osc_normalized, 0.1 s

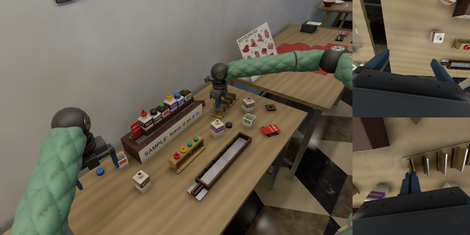R 879 -195 71, 0 0 -100, 28 -96 0, 3. L 711 511 266, 0 0 -100, 0 -100 0, 110. Camera 216 522 807, 64 -42 -64, -60 -79 -9

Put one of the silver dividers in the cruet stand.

[-0.077, 0.087, 0.098, 0.001, -0.013, -0.013, 1.00, 0.000, 0.000, 0.000, 0.000, 0.000, 0.000, -1.00]
